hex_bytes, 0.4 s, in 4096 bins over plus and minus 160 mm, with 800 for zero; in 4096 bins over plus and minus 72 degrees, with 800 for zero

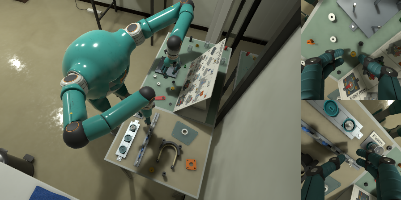R -34 862 402, -7 100 3, -38 -6 92, 22, tips 0 -20 145, 12 20 146, -12 19 146. L 115 852 686, 0 100 0, 94 0 35, 30, tips 0 24 145, 12 -23 147, -12 -23 147. Base. Camera 965, 0 86 51, 100 0 0

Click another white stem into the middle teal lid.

54C7E98E281B7F27FFD29800800800800800800800800800800800800800800800C35800800800800800800800800800800800800
